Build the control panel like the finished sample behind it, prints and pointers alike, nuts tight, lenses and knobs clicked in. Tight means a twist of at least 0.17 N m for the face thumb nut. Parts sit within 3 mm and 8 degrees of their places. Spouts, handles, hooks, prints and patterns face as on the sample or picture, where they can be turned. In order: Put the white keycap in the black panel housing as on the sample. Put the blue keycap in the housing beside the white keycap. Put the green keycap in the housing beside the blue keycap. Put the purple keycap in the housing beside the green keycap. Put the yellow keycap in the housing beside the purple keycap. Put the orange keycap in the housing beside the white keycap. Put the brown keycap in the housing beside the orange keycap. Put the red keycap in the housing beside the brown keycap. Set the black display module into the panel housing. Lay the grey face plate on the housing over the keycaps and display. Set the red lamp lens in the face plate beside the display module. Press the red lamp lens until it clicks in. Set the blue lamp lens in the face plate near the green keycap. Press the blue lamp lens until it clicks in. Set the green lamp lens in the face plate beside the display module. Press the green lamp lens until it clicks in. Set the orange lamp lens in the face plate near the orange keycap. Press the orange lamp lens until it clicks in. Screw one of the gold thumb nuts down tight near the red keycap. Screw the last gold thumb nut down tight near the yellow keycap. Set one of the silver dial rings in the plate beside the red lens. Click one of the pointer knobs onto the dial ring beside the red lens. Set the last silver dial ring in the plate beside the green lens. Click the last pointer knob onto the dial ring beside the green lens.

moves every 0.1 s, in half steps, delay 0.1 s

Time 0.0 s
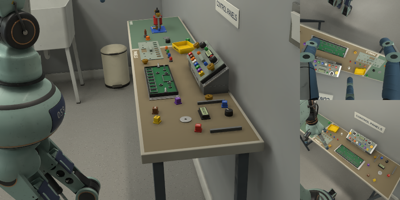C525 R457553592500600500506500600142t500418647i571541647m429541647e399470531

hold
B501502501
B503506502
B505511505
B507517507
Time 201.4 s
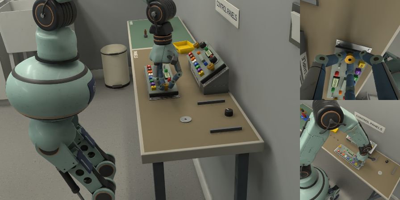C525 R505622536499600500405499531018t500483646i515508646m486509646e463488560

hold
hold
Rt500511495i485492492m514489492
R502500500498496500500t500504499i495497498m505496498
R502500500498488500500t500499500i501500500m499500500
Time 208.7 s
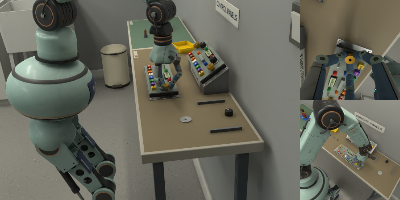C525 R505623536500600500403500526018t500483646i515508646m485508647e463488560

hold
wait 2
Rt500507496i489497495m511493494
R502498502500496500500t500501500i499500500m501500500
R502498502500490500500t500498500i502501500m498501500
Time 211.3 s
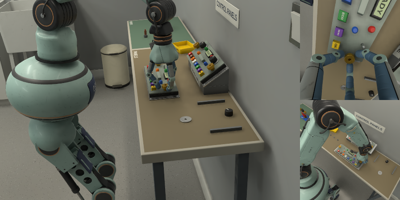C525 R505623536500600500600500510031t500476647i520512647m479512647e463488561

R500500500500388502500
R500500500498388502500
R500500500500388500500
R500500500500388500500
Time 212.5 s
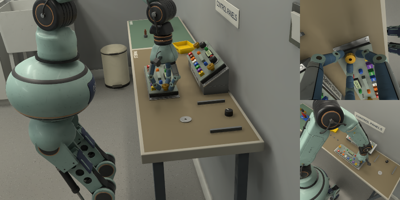C525 R506623536500600500428500569031t500476647i520512647m479512647e463488561

hold
R500500500500504500500t500505500i495497500m505498500
R500500500500506500500
R500500500500510500500t500505500i495497500m505497500
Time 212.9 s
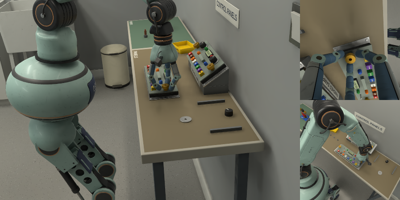C525 R506623536500600500428500569027t500478647i518510647m481511647e463488561

R500500500500520500500t500505500m505497500
R500500500500540500500t500505500i499500500m503498500
R500500500500562500500t500503499i495498498m504497498
R498500500500582500500t500508495i486493493m512493493
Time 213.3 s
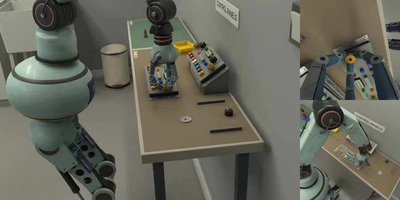C525 R506623536500600500446500584021t500482647i517509648m484509648e463488561

R498500500500596500500t500514492i479489487m518489488
R500500500500604500500m519490489
R500500500500606500500t500515492i478489487m520490488
R500498502500606500500
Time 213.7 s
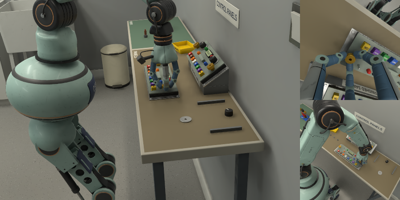C525 R505623536500600500515500599018t500483646i516508646m485508646e463488560

R500498502500606500500
R500498502500604500500
R500498502500604500500
R500498502500608500500
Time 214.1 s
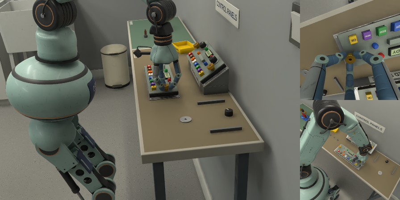C525 R505623536500600500581500559018t500483646i515508646m485507646e463488560

R500498502500608500500
R502498502500606500500
R502498500500604498500
R502498500500606498500
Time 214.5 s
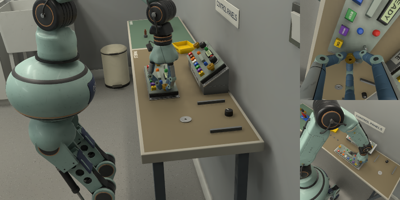C525 R505623536499600500599501484018t500483646i515508646m485507646e463488560

R502498500500606500500
R502498500500606500500i480489488m521492488
R502498500500606500500
R502498500500606500500
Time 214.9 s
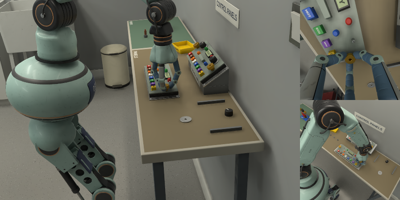C525 R505623536499600500557500418018t500483646i515508646m485508646e464488560

R502498500500606500500
R502498500500606498500
R502498500498606498500
R502498498500608500500
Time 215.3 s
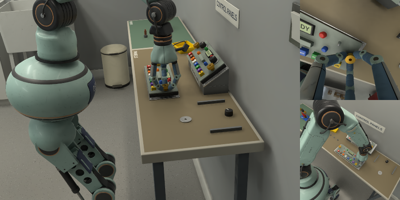C525 R505623536500600500482500402018t500483646i516508646m486508646e463488561

R502498498500606500500
R502498498500604500500
R502498498500606500500
R500498498500606500500
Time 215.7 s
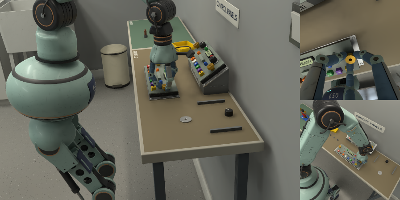C525 R505623536499600500418500443018t500484646i516508646m486508646e464489560

R500498498500606500500
R500498498500606500500
R500498498500598500500
R500498500498562500500
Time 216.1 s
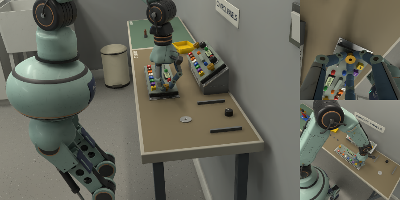C525 R506623536500600501402499519018t500484646i516508647m486508646e464489560

hold
hold
hold
hold
hold
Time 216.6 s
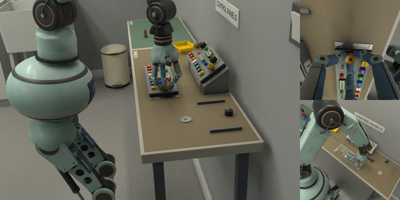C525 R506623536500600500407500536018t500484646i516508647m486508646e464488561

R498496498
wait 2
Rt500511495i483492491m516493492
R498496500500498500500t500504499i494497498m506498498
R498496500500492500500t500499500i501500500m499500500
R498498500500480500500t500497500i503501500m497502500
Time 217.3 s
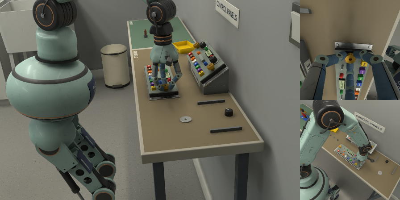C525 R505623536500600500406500534020t500482647i516509647m484509647e463488561

R498498500500450500500t500495499i504502499m496503499
R500498500500420500500t500494499i505503499m496504499
R500500500500402500500t500496500i503503500
R500502500500392500500m498501500
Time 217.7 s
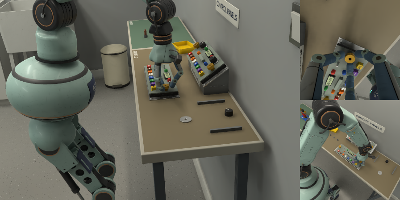C525 R505623536500600500402500481031t500476646i521511646m480512646e463488561

R500500500500390500500t500500501
R500500500500388500500
R500500500500386500500
R500500500500388502500
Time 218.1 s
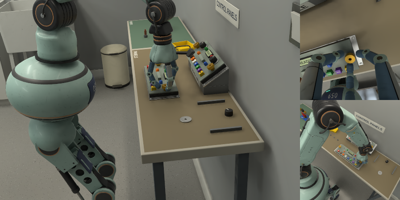C525 R505623536500600500448500415032t500476647i521512647m479512646e463488561

R500500500500388502500
R500500500500386500500
R500500500500388500500
R500500500500390500500
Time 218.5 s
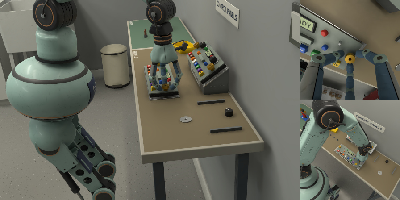C525 R505623536500600500529500404032t500476647i521512647m479512646e463488561

R500500500500388500500
R500500500500386500500
R500500500500388500500
R500500500500388502500
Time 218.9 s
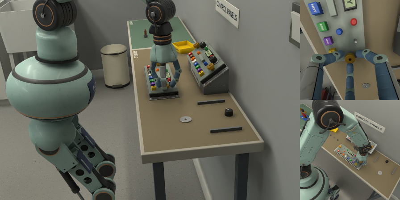C525 R505623536500600500591500458032t500476647i521512647m479512646e463488561

R500500500500386502500
R502500500500388500500
R500500500500388500500
R500500500500386500500
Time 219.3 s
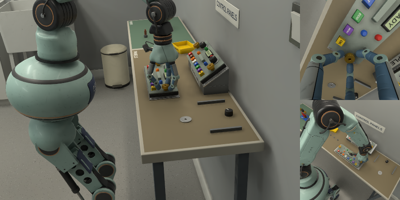C525 R505623536500600500592500540032t500476647i521512647m479512646e463488561

R500500500500386500500
R500500500500388500500
R500500500500390500500
R500500500500388500500
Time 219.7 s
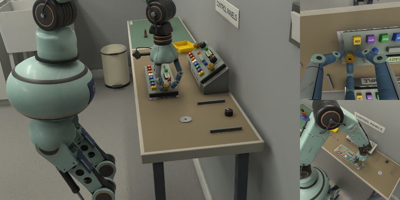C525 R505623536500600501531499595032t500476647i521512647m479512646e463488561

R500500500498386500500
R500500500498388500500
R500500500500388500500
R500500500500396500500
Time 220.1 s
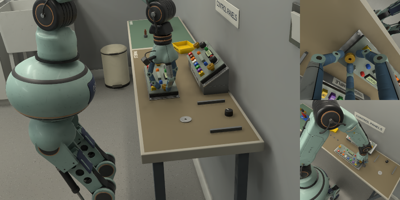C525 R505623536500600500450500586032t500476647i521512647m479512646e463488561

R500500500500434500500
R500500500500476500500
hold
hold
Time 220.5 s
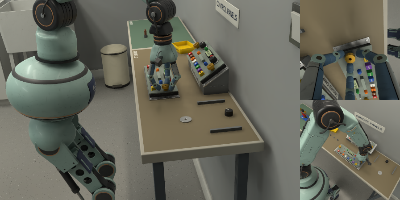C525 R505623536500600500426500568032t500476647i521512647m479512646e463488561

hold
hold
hold
R500502500
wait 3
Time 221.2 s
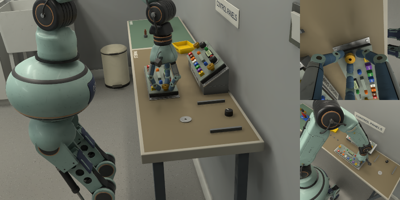C525 R505623536500600500427500568032t500476647i521512647m479512646e463488560

R500500500500502500500t500505500i495498500m503498501
R500500500500504500500
R500500500500510500500t500505500i495497500m504498500
R500500500500520500500t500505500i495497500m505497500
R500500500500540500500t500505500i499499500m505497500
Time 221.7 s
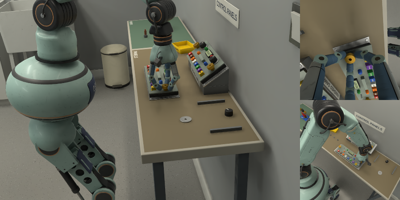C525 R505623536500600500431500572023t500481647i517510647m483510647e463488560

R500500500500560500500t500500499m505497500
R500500500500582500500t500506497i491495496m507495496
R500500500500598500500t500510495i485492493m511492493
R500500500500604500500t500514494i483491490m514490490
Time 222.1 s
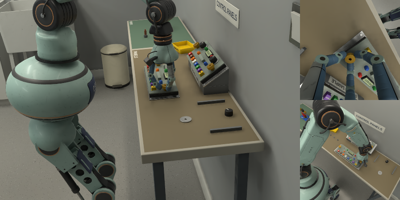C525 R505623536500600500475500597020t500482647i516509647m485510647e463488561

R500500500500606500500t500515493i482490490m516489490
R500500500500606500500t500516492i481489488m517488488
R500498500500606500500t500517492i481488488m518487488
R500498500500604500500
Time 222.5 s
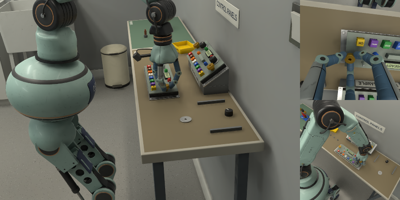C525 R505623536500600500552500586018t500483646i514509646m486509646e464488561

R500500500500606500500
R500498500502608500500
R500498500502606498500
R500500500500606500500
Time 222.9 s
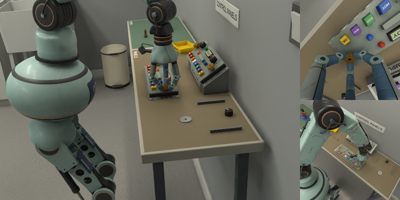C525 R505623536499600500597500523018t500483647i514509646m486509646e464489560

R500498502500606500500
R500498502500604500500
R500500500500606500500
R500498502500606500500
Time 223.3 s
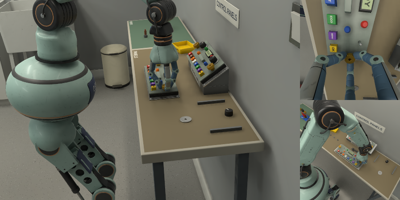C525 R505623536499600500585501447018t500483647i514509646m486509646e464489560

R500498502500608500500m517486488
R500500500500606500500
R500498500500606500500i482487488
R500498502498606500500
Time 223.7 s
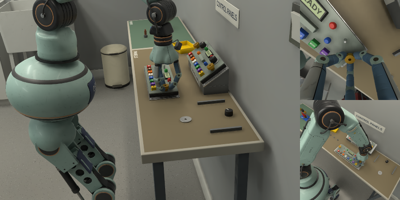C525 R505623536499600501522501402018t500483647i514509646m486509646e464489560

R500500502498608500500
R500498500500604498500
R502498500500604498500i483486489
R502500500500606500500
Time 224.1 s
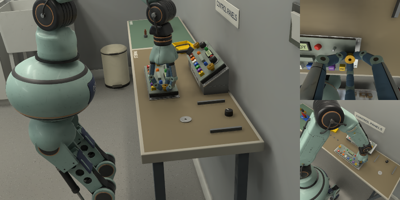C525 R505623536500600501446500416018t500483647i514509646m486509646e464488560

R502498500500606500500
R502498500500604500500
R502500500500606500500
R502498500500606500500
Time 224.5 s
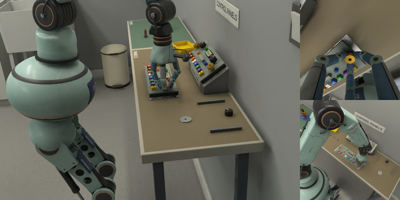C525 R505623536500600501402500480018t500483647i515509646m486509646e464489560

R502498500500598500500
R502500500500562500500
hold
Rt500517491m516485488
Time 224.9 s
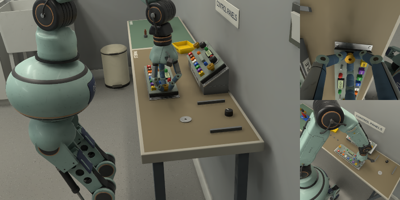C525 R505623536500600501407500537018t500483647i515509646m486509646e464489560

hold
Rt500513494i486489492m513489492
Rt500504498i495496498m504496498
R500498498500498500500t500499500i501500500m499501500
R500498498500492500500t500497500i503501500m497502500
R502500500500480500500t500495500i504502500m496502500
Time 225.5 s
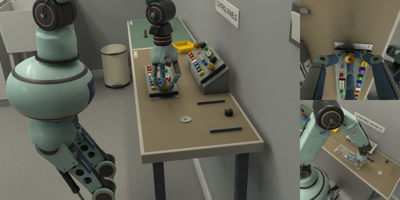C525 R505623536500600500406500535021t500481647i516510647m484510647e463488560

R500500500500450500500t500494499i505503499m495502499
R500500500500420500500t500496500i505502499m496501500
R500500500500402500500i502501500m498501500
R500500500500392500500
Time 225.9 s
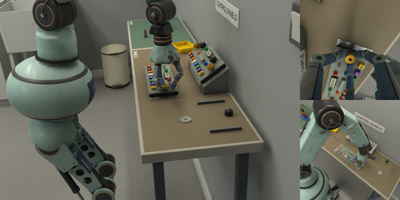C525 R506623536500600501400500492032t500476646i521512646m480512646e464488560

R500500500500390500500
R500500500500390500500
R498500500500388500500
R498500500500388500500
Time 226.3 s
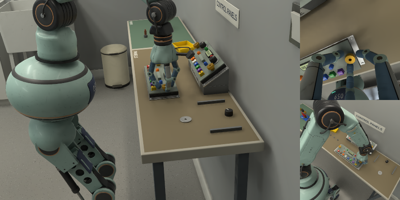C525 R506623536500600501439500421032t500476647i521512647m480512646e464488560

R500500500500390500500
R500500500500388500500
R500500500500386500500
R500500500500386500500
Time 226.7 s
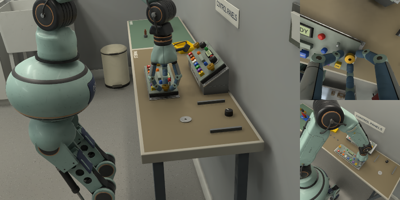C525 R505623536500600500519500402032t500476647i521512647m480512646e463488560

R500500500500390500500
R500500500500388500500
R500500500500388500500
R500500500500388500500
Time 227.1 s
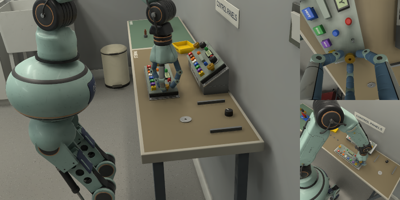C525 R505623536500600500586500448032t500476647i521512647m480512646e463488560

R500500500500388500500
R500500500500388500500
R500500500500388500500
R500500500500388500500
